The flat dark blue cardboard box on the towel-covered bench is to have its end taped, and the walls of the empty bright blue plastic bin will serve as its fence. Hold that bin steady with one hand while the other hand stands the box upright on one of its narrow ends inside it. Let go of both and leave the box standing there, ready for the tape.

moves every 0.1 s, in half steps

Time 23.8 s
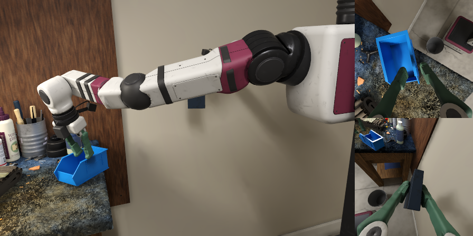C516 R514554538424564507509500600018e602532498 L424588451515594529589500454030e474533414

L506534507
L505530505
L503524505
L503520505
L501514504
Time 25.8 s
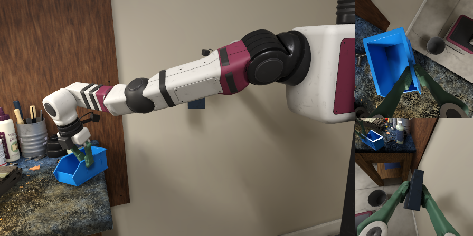C516 R514554538424564507509500600018e602532498 L425596453515594529589500454002e476537418

hold
hold
L500482500501500502500
L503464503501502502500
L511460512501506502500
L518464522502512501500
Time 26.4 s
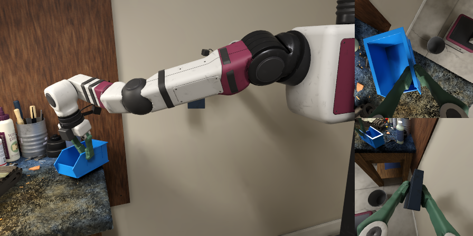C516 R514554538424564506509500600018e602532498 L426590454514595528588501453002e475536414

L529478538502518499500
L537492552502524499500
L546502566502530499500
L552504573502534499500
L560504577502534501500
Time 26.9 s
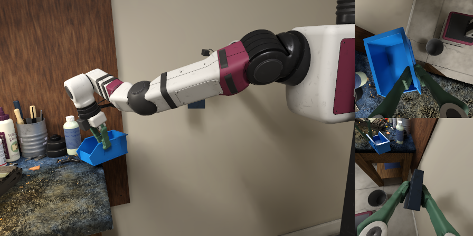C516 R514554538424564507509500600018e602532498 L438589471522594525571502430002e477539422

L564504578502534501500
L567504575502534499500
L571504574502534499500
L575504573502532501500
L577502571502530501500
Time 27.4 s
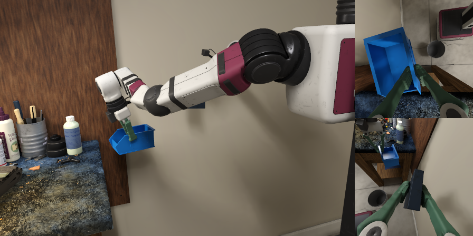C516 R514554538424564507509500600018e602532498 L457590492528594518546503411002e485544438

L579502566502528499500
L581502564502528499500
L584500561502528499500
L586498560502526499500
L586496558502526499500
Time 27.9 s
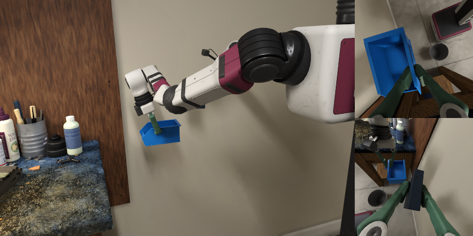C516 R514554538424564507509500600018e602532498 L477591508532594512524504403002e497547453

L585494554502528499500
L581490549502528499500
L578488544502526499500
L567490536502520499500
L557490528500518500500
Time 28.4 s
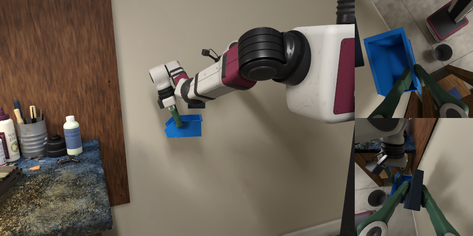C516 R515554538424564507509500600018e602532498 L499589522534594504500505400002e510544465

R501498498 L545490523502514499500
L534492518502510499500
L519494508499506498500
hold
hold
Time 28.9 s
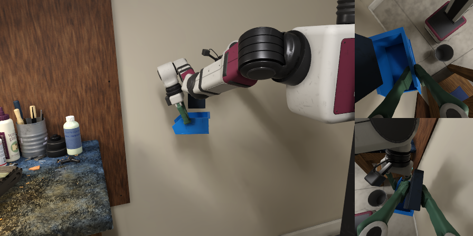C516 R515554538424564506509500600018e602532498 L506587526535594501491505401002e516540470

hold
L500500500
R502500499 L500498500
R501516502 L501488502496500501500
R497532505498500499500 L501482504492500502500
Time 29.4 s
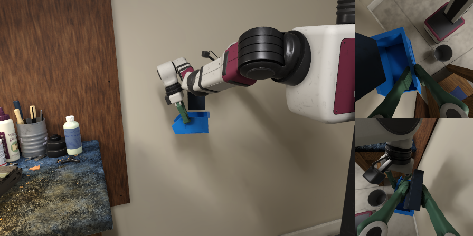C516 R514557538424564506509501600018e602532498 L506586526534594499491503400002e516538471

R497536503 L503486503
R501536502499500498500
R500536500 L499498498
R499532498
R499528498
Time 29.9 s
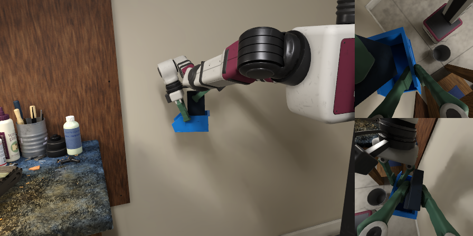C516 R514567539425565506508501600018e601533497 L506585526534594498491501400002e517535473

R501528498
R502524499
R502520499
R502516499
R499514498
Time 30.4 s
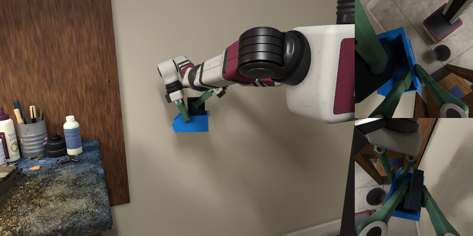C516 R514573539425565505509502600018e601534496 L506585526534594498491501400002e517535473

R499512498
R500510500500500500523
hold
hold
hold
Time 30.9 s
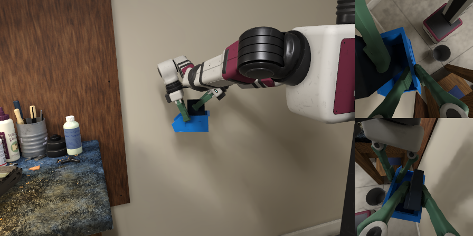C516 R514575539425565505508501600019e600532496 L506585526534594498491501400002e517535473

hold
hold
hold
hold
hold
hold
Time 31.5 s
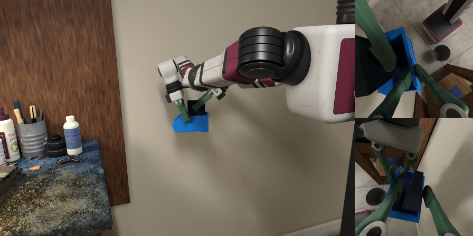C516 R514575539425565506509501600041e600532496 L506585526534594498491501400002e517535473

R512484497
R526468495
R538454496
R544442495
R550432493 L495498497500498500500
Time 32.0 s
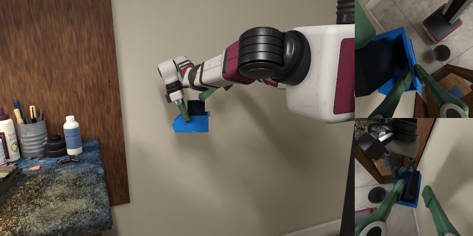C516 R522563538424565506509501600041e607542497 L506585526534594498491501400002e517535473

R552424493 L486500493500494500500
R546428494 L474500488502492499500
R540436494 L467502484502488499500
R532446496 L458504480501484498500
R526458497 L450504474501482498500
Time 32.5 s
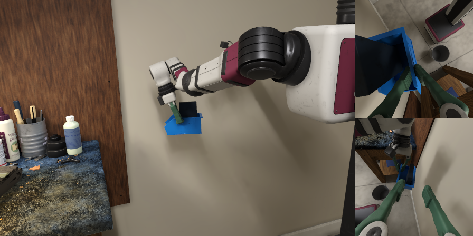C516 R534546537424565506509501600041e613542501 L497586522534594502502501400002e512538469

R514476496 L442504468502478499500
L434506462502476499500
L428506453502472499500
L424502448502470499500
R501498498 L426500445500470500500
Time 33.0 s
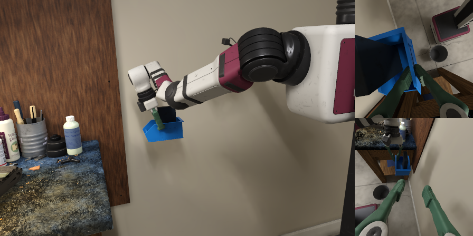C516 R535544537425565505509501600041e614541502 L480588511533594510525502403002e499545456

L431498442500470500500
L434496439502470501500
R502500499 L438494436502470501500
L439496431502472499500
L438500429502472499500
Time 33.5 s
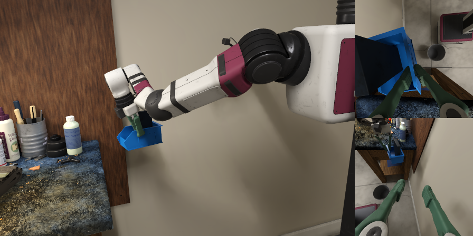C516 R535544537424565505508502600041e614541502 L460587492527594520554503416002e486547437

L440502431502472499500
L441504433500472500500
L443504434501474502500
L446502436501474502500
L449500441501476502500
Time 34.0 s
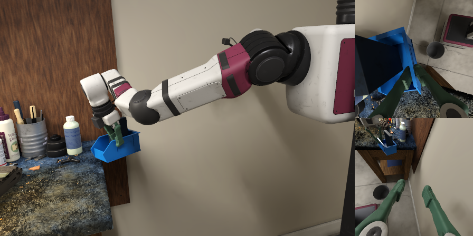C516 R535544537424565505508501600041e614541502 L444589474521594527573503432002e479544418

L450500445502478501500
L453500448502478501500
L456500452501480502500
L462500456501482502500
L465500462501484502500
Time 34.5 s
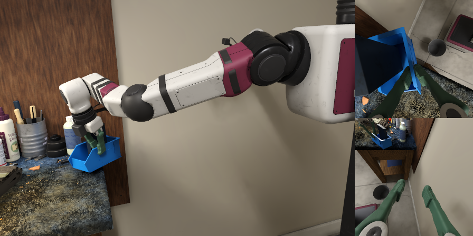C516 R535544537425565505508501600041e614541502 L432590461515594531585504447002e476539409

L468502465501486502500
L473504468501488502500
L479510475501490502500
L485516481501492502500
L491518488
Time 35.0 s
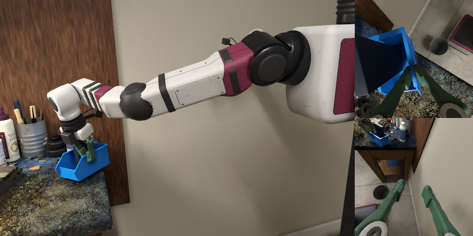C516 R535544537425565506509501600041e614541502 L426592454511594532589505456002e475538407

L496518493
L499516498
L500512500
hold
hold
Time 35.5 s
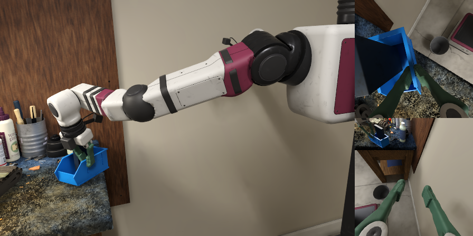C516 R535544537424565506509501600041e614541502 L425596453510594532590505456002e476539409

L500502500500498500500
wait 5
R498500501
hold
hold
hold
L501504502500500500524
hold
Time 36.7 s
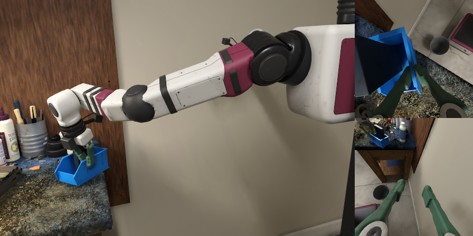C516 R535544537424565506508501600041e614541502 L425596453510594532590505456002e476539408

hold
hold
hold
hold
L501498498
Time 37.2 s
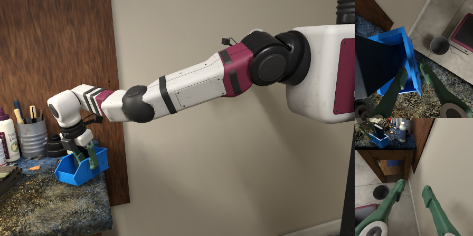C516 R534544537425565506508501600041e614541502 L425597453510594532590505456030e476540409

hold
L499492498
L498480494
L497466490
L496452486
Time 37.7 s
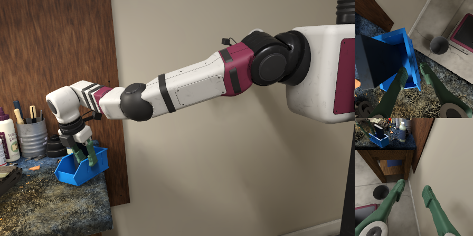C516 R534544537425565505509501600041e614541502 L425593452510594532590505456030e475537406

L496438485
L498424484
L498418486501502498500
L499416488
L499422490
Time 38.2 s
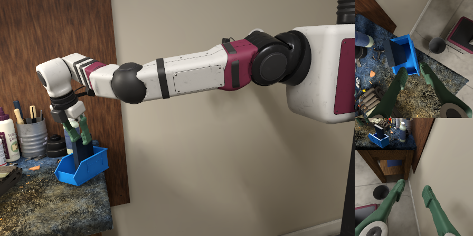C516 R535544537424565506508501600041e614541502 L424572448511594533590505456030e473525400

L500430492500502500500
L500442494
L500452494499502498500
L501468496
hold
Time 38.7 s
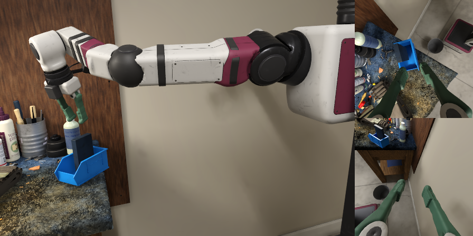C516 R535544537424565506509501600041e614541502 L424558446511594532589505455030e472517400

L500498500
hold
hold
hold
hold
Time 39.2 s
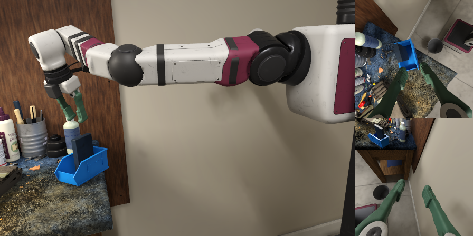C516 R535544537425565506509501600041e614541502 L424557446512594532589504455030e472517401

hold
hold
hold
hold
hold
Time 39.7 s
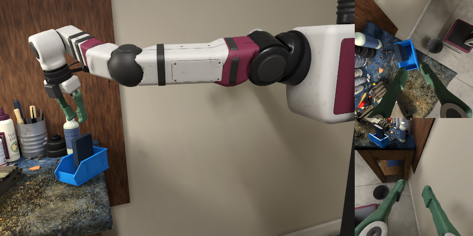C516 R535544537425565506509501600041e614541502 L424557446512594532589504455030e472517401

done
